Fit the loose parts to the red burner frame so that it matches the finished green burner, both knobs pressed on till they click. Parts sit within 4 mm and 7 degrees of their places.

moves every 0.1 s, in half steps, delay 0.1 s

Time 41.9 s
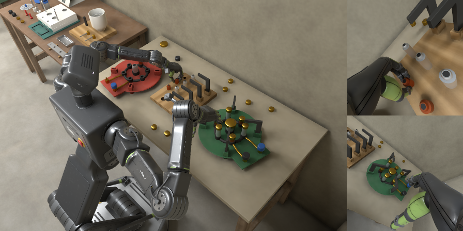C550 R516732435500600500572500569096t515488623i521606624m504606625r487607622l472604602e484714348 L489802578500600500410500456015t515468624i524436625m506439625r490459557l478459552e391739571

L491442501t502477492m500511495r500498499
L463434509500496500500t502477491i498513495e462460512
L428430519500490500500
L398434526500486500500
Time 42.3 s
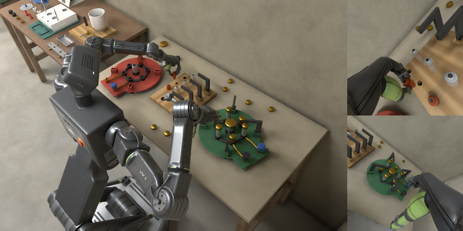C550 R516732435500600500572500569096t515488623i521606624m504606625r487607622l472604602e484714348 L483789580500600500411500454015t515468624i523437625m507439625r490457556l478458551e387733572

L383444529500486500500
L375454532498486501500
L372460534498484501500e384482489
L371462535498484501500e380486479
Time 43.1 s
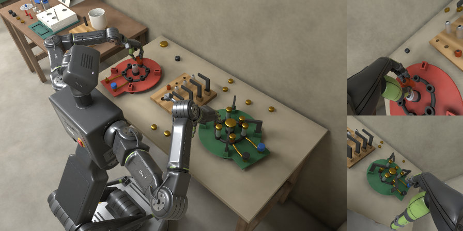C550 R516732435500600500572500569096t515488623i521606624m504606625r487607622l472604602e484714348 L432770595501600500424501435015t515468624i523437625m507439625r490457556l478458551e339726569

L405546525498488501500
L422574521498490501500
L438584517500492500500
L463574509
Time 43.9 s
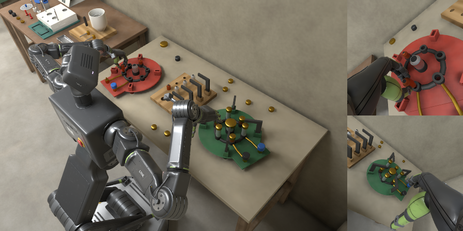C550 R515732435500600500572500569096t515488623i521606624m504606625r487607622l472604602e484714348 L409791601501600500430501428015t515468624i523437625m507439625r490457556l478458551e320729558

hold
hold
hold
L503502500
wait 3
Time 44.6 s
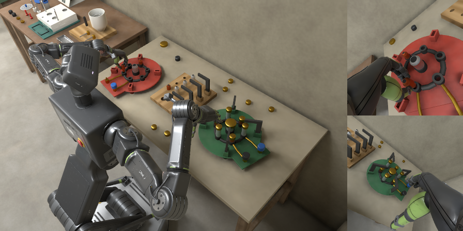C550 R515732435500600500572500569096t515488623i521606624m504606625r487607622l472604602e484714348 L409791601501600500430501428015t515468624i523437625m507439625r490457556l478458551e320729558

hold
L497504500
L496508501
L497510500
L499510498
L500510500
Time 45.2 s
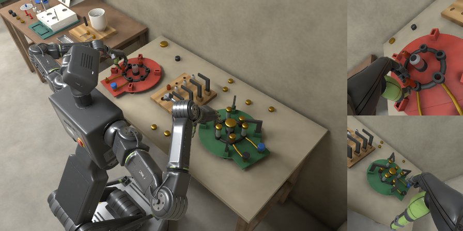C550 R515732435500600500572500569096t515488623i521606624m504606625r487607622l472604602e484714348 L409792601501600500430501428015t515468624i523437625m507439625r490457556l478458551e320729558

L500512500
L500514500
L500514500
L500512500
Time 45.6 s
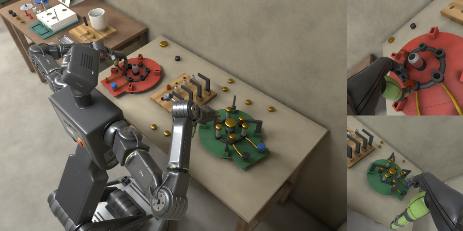C550 R515732435500600500572500569096t515488623i521606624m504606625r487607622l472604602e484714348 L409794601501600500430501428015t515468624i523437625m507439625r490457556l478458551e320730558

L500512500
L500512500
L500514500
L500514500
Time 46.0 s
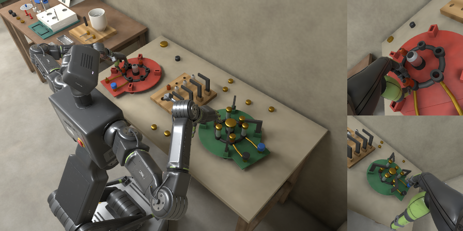C550 R515732435500600500572500569096t515488623i521606624m504606625r487607622l472604602e484714348 L409796601501600500430501428015t515468624i523437625m507439625r490457556l478458551e321730558

L502512499
hold
L500508500
hold
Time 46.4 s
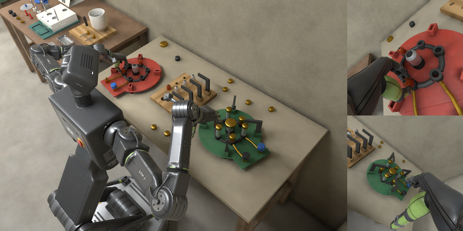C550 R515732435500600500572500569096t515488623i521606624m504606625r487607622l472604602e484714348 L409798601502600500431501428015t515468624i523437625m507439625r490457556l478458551e321730559

hold
L500506500t502483495i499508498m499508497
L500504500t501495499i500502499m500502499
Lt500501500i500499500m500499500
L500504500t500503500i500497500m500497500
Lt500505500i500495500m500493500
Lt500506500i500493500m500492500r500501502l500500503
Lt500504500i500496500r500502506l501502505
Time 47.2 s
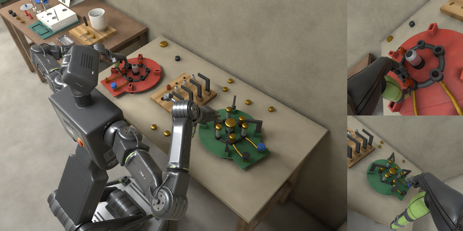C550 R515732435500600500572500569096t515488623i521606624m504606625r487607622l472604602e484714348 L409798601501600500430501428022t515472624i524434625m507436625r490457556l478458551e321730559

Li500500501m500498500r500502505l501503504
L500496500r500503504l501502504
L500476500i500501500r500502503l500501504
L502452499t500499500i500501500r500500505
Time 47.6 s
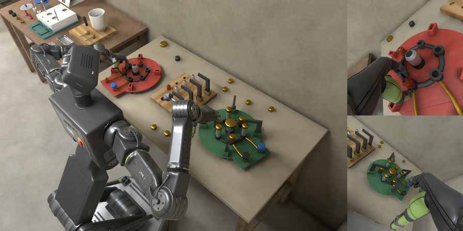C550 R515732435500600500572500569096t515488623i521606624m504606625r487607622l472604602e484714348 L409797601501600500430501428030t515476624i524431626m507430625r490460561l479461556e321730559

L507438495m500501500r500500502
L517434490500502500500r500499501
L544438479500506500500r500499501
L573444465498510501500
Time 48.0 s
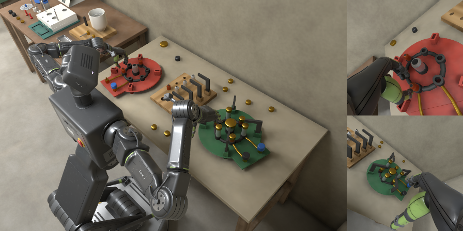C550 R515732435500600500572500569096t515488623i521606624m504606625r487607622l472604602e484714348 L410785600501600500430501428029t515475624i524431626m507431625r490460565l478461559e320729558

Re501500502 L595466455498514501500e566490544
L609488450500516500500e580490547
L612506447501516502500e591492546
L612518447501516502500e598496541
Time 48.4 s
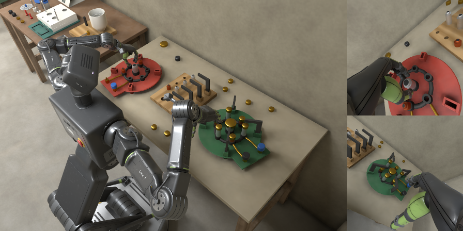C550 R515732435500600500572500569096t515488623i521606624m504606625r487607622l472604602e484714348 L429777591501600500424501435028t515475624i524431626m507431625r490460566l478461559e333727566

L612522447500516500500
L613526445500516500500
L611530446500516500500
L606536449502516499500e607510510
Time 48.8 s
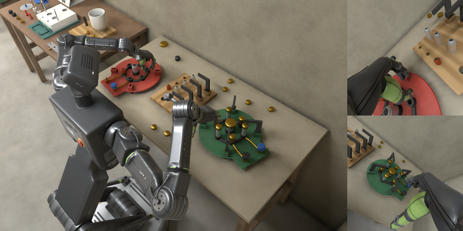C550 R516732435500600500572500569096t515488623i521606624m504606625r487607622l472604602e484714348 L453781579500600500416499445028t515475624i524431626m507431625r490460566l478461559e356728574

L594542456500514497500
L575546464500512497500
L549544475500508500500
L525538487500504500500
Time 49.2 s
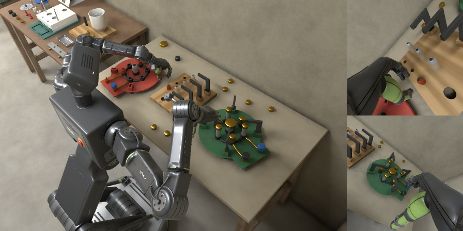C550 R516732435500600500572500569096t515488623i521606624m504606625r487607622l472604602e484714348 L474789569500600500411500454028t515475624i524431626m507431625r490460566l478461559e377731574

L509524496
hold
hold
hold
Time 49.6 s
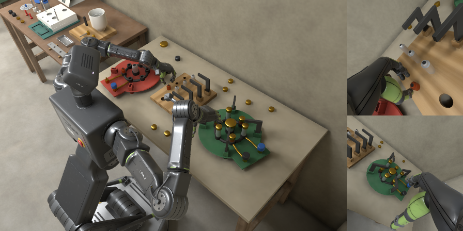C550 R516732435500600500572500569096t515488623i521606624m504606625r487607622l472604602e484714348 L477794567500600500410500456028t515475624i524431626m507431625r490460566l478461559e381734574

hold
hold
L497502500
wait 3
L497516500
L497532500
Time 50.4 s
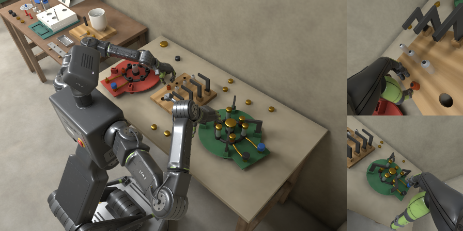C550 R516732435500600500572500569096t515488623i521606624m504606625r487607622l472604602e484714348 L477795567500600500410500456028t515475624i524431626m507431625r490460566l478461559e380734574

L497542500
L500540500t500496500i500506499m500505500
L498532501
L498522501t500496500i500506500m500505500
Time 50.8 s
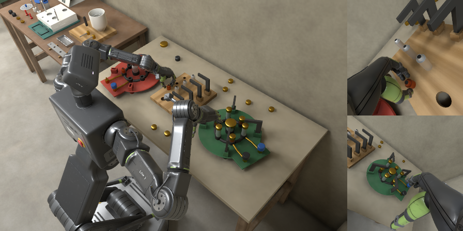C550 R516732435500600500572500569096t515488623i521606624m504606625r487607622l472604602e484714348 L477803567500600500410500456024t515473624i524435625m507434625r490460566l478461559e381738573

Lt500496500i500499500m500505500
L499506498t500501500m500505500
Lm500502500e503494500
Lt501492498i499506499m499503498r500500499l500500499
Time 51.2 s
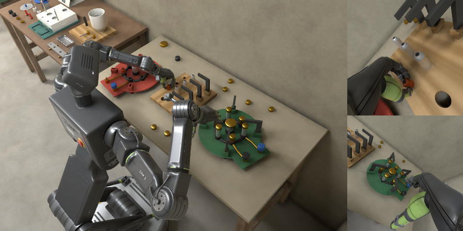C550 R516732435500600500572500569096t515488623i521606624m504606625r487607622l472604602e484714348 L477804567500600500410500456020t515472624i524435625m507439626r490460566l478461559e381739573

Lt501485496i499509498m499506497r500500497l501500497
Lt501488497i499507499m500505498
Lt501486496i499507498m500506497r500500497l501499497
Lt501484495i499508498m500507497r499500497l501499497
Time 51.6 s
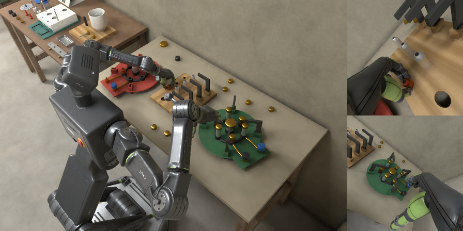C550 R516732435500600500572500569096t515488623i521606624m504606625r487607622l472604602e484714348 L477804567500600500410500456016t515470624i524438625m506439625r491460563l479461557e381739573

L498502501t501483495i499509497
Lt502482495i498510497m500508497r500500497l500500498
Lt502482494l500500498
L498500501t502481494m499509496r500499497l500500498
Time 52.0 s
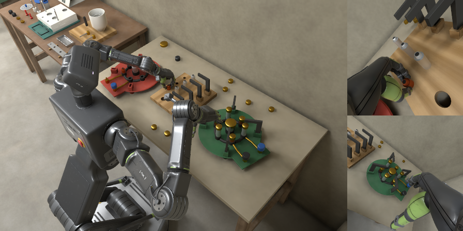C550 R516732435500600500572500569096t515488623i521606624m504606625r487607622l472604602e484714348 L477805567500600500410500456015t515469624i524438625m507439625r490460560l479460554e381739573

L498486501l500499498
L498470501i498511497r500499498
L499456498t502480493i498511496r500499498
L496448501m500510496l500499499
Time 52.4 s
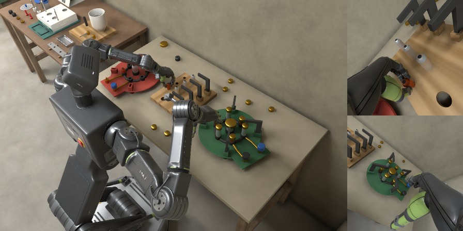C550 R516732435500600500572500569096t515488623i521606624m504606625r487607622l472604602e484714348 L477800567500600500410500456015t515469624i523438625m506439625r490459557l479459552e381737573

L473440514t502478493i498512496r499499499
L446436528t503476491i498513495m500511495r499499499e439464507
L418442543e410464505
L399454552r500499500e393476497
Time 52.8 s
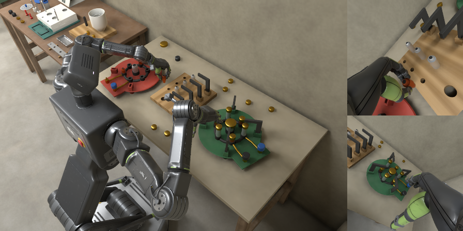C550 R516732435500600500572500569096t515488623i521606624m504606625r487607622l472604602e484714348 L469787571500600500410500456015t515469624i523438625m506439625r490458556l478458551e374731574

L388472557499500498500e384486484
L388486557
L401512550500500500500
L418532543
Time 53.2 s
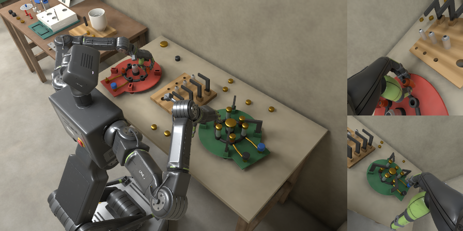C550 R515732435500600500572500569096t515488623i521606624m504606625r487607622l472604602e484714348 L446782584501600500410501456015t515469624i523438625m506439625r490457556l478458551e350728572

L451544527500500500500
L478544513
L495530503
hold
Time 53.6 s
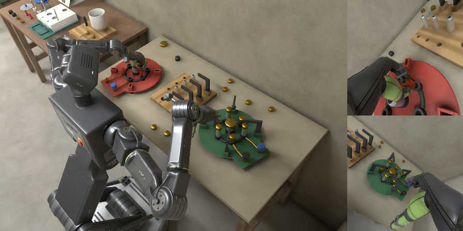C550 R516732435500600500572500569096t515488623i521606624m504606625r487607622l472604602e484714348 L437790589501600500410501456015t515469624i523438625m506439625r490457556l478458551e339730569

hold
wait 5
L502502499
L502504499
L502508499
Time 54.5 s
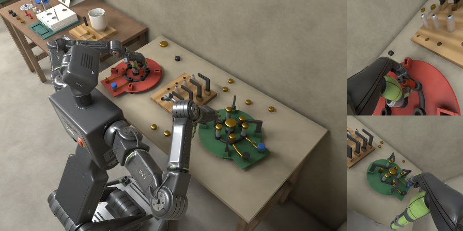C550 R516732435500600500572500569096t515488623i521606624m504606625r487607622l472604602e484714348 L437790589501600500410501456015t515469624i523438625m506439625r490457556l478458551e340730569

L500510497
L500510497
L500510500
L500512500
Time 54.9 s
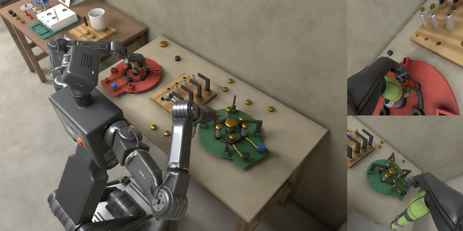C550 R516732435500600500572500569096t515488623i521606624m504606625r487607622l472604602e484714348 L438792588501600500410501456015t515469624i523438625m506439625r490457556l478458551e340731569

L500514500
L499514498
L499512498
L500512500
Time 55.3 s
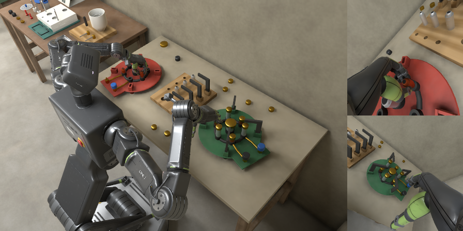C550 R516732435500600500572500569096t515488623i521606624m504606625r487607622l472604602e484714348 L438794589501600500410501456015t515469624i523438625m506439625r490457556l478458551e341732569

L500514500
L500514500
L500512500
L500512500
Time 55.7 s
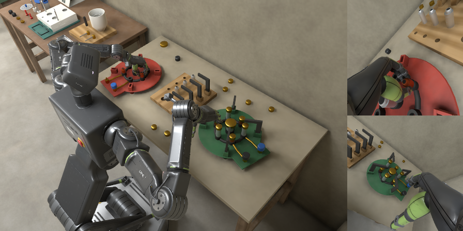C550 R516732435500600500572500569096t515488623i521606624m504606625r487607622l472604602e484714348 L438797589501600500410501456015t515469624i523438625m506439625r490457556l478458551e341732569

hold
Lt502477491m499510496
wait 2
Lt501488497i499507498m500505498
L497502500t501500500i500500501m501500500
Lt500502500i500498500m501498500
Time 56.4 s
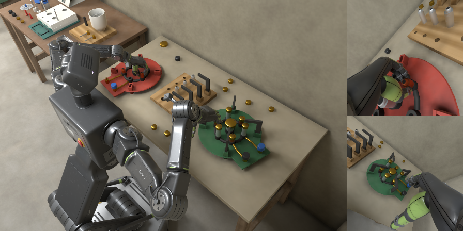C550 R515732435500600500572500569096t515488623i521606624m504606625r487607622l472604602e484714348 L438798589502600500410501456015t514469624i523438625m506440625r490457556l478458551e341733569

Lt500504500i500496500m500496500
L500502500t500506500i500494499m500493500r500501502l500501501
Li500494500m500492500r500500504l501503503
Lt500502500i500497500m500496500r500501504l501502505
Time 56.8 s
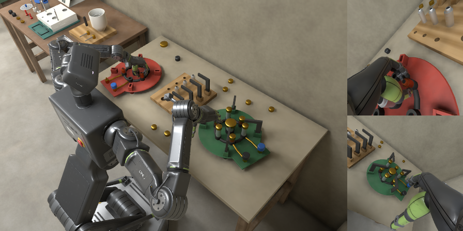C550 R516732435500600500572500569096t515488623i521606624m504606625r487607622l472604602e484714348 L438798588501600500410501456024t514473624i523434625m506435625r490457556l478458551e341733569

Lr500503504
L500498500r500502504l500500502
L500474500r500501505l500500503
L502448499r500500504l500500504
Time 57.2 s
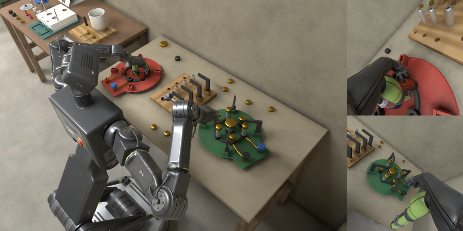C550 R516732435500600500572500569096t515488623i521606624m504606625r487607622l472604602e484714348 L438797589501600500410501456030t515476624i523430625m506430625r490460562l479461556e341733569

L512436496t501495500i500502500m500502500r500500502l501500502
L533436494t500501500i500499500m500499500r500500501l501500502e525478512
L574448490t501496500i500502500m500502500r500500499l501500500e565478523
L609460484t500502500i501500500m500499500r500500501l500500501e603482528
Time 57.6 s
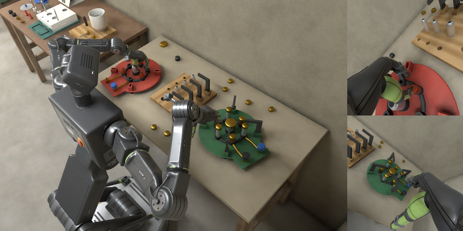C550 R515732435500600500572500569096t515488623i521606624m504606625r487607622l472604602e484714348 L441785588501600500410501456027t515473624i523431625m506431625r490460566l479461559e342729570

L629476482i500501500m500500501e625486524
L635488480i500499500m500499500
L634496478
L634498478500500500500
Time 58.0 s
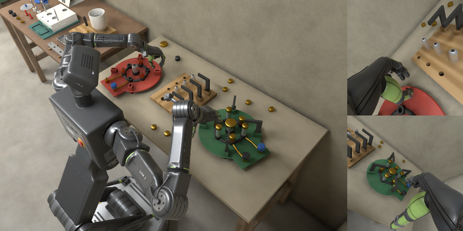C550 R516732435500600500572500569096t515488623i521606624m504606625r487607622l472604602e484714348 L467779584501600500410501456028t515475624i524432625m506431626r490460567l479461560e367726575

L634502481r500500499
L632508482e637500465
L622520482
L604530485502500499500
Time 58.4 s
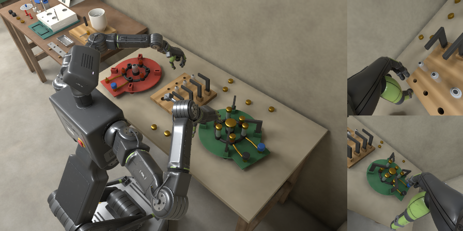C550 R516732435500600500572500569096t515488623i521606624m504606625r487607622l472604602e484714348 L496779579500600499410499456029t515475624i524431625m506431625r490460566l479461560e397727570

L569540490
L538538498
L514524502
hold
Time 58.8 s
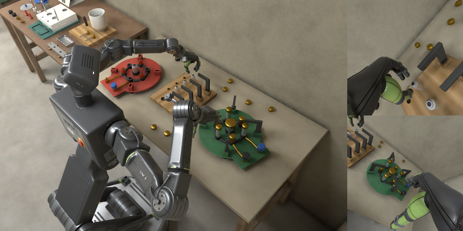C550 R516732435500600500572500569096t515488623i521606624m504606625r487607622l472604602e484714348 L512785576499600499410499456029t515475624i524431625m506431625r490460566l479461560e414731561

hold
hold
hold
hold
L494502502
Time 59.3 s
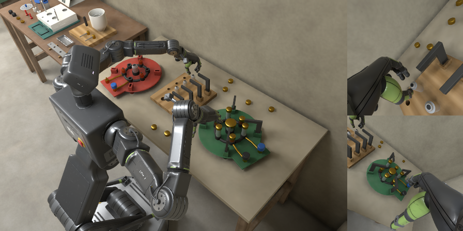C550 R516732435500600500572500569096t515488623i521606624m504606625r487607622l472604602e484714348 L513786576500600500410500456029t515475624i524431625m506431625r490460566l479461560e414732560

hold
hold
hold
L499516498
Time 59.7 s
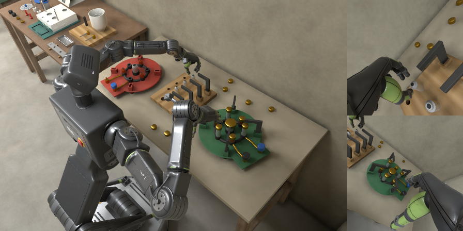C550 R516732435500600500572500569096t515488623i521606624m504606625r487607622l472604602e484714348 L512786576500600500410500456029t515475624i524431625m506431625r490460566l479461560e414732560

L500532497
L499542498
L498542501t500496500i500504500m500505500
L498532501
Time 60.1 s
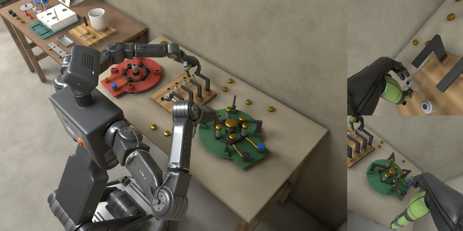C550 R516732435500600500572500569096t515488623i521606624m504606625r487607622l472604602e484714348 L513793576500600499410500456029t515475624i524431625m506431625r490460566l479461560e414735560

L499522498i500505500m500505500
L499510498t500497500i500505500m500505500
Lt500497500i500505500m500505500
Lt500499500i500501500m500505500
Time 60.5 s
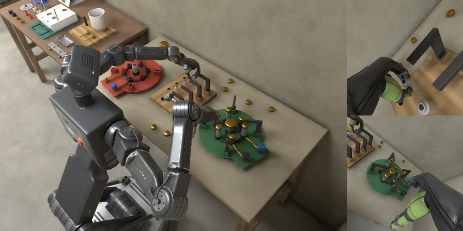C550 R516732435500600500572500569096t515488623i521606624m504606625r487607622l472604602e484714348 L513797576500600499410500456019t515471624i524437626m506437625r490460566l479461560e415737559

Lt500495499i499502499m500502499l500500499
Lt501485496i499506498m500505497r500499498l500500497
Lt502478492i498510496m500509495r500500497l501500497
L497500500r500500497
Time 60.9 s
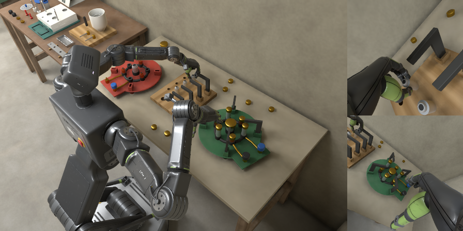C550 R516732435500600500572500569096t515488623i521606624m504606625r487607622l472604602e484714348 L513797576500600499410500456016t515469624i524438625m506439625r490459565l479461558e415737559

L498484501t502479493i498512497m499511496r500500497l501499497
L498466501t502479493i498512497r500500497
L497450500t502478492i498513496m499512495r500500497l500500498e497466507
L491442501t502477491r500500497l500500498
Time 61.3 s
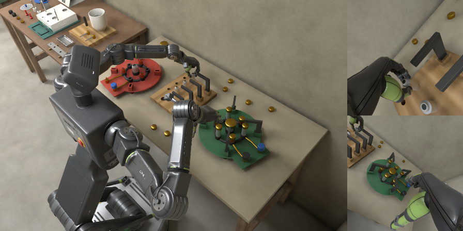C550 R516732435500600500572500569096t515488623i521606624m504606625r487607622l472604602e484714348 L513792576500600499410500456015t515469624i523438626m506439625r490460561l479460555e414736560

L466436514500494500500l500500498
L435434526500490500500r500499497l500499498
L406442537500486500500
L389454544500484500500e395468542
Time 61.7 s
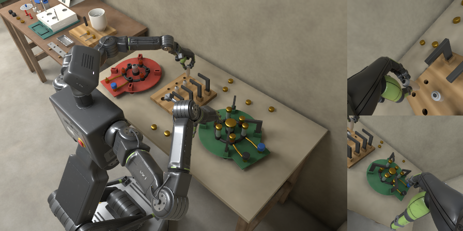C550 R516732435500600500572500569096t515488623i521606624m504606625r487607622l472604602e484714348 L504779580500600500412500452015t515469624i523438625m506439625r490459558l479460552e407728565

L380466548500484500500r499499499l500499499e391474536
L377474548498484501500e389482527
L377478548498482501500e392486517
L378482549498482501500r500498499
